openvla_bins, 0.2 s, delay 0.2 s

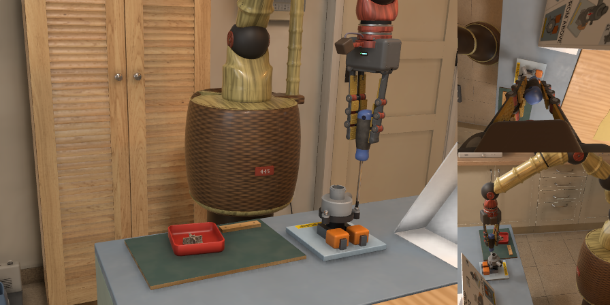R 270 -44 989, -2 96 27, 60 23 -77, 31. Base. Camera 445, 2 -97 -26

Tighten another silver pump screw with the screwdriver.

129 129 127 127 201 147 41 128 128 128
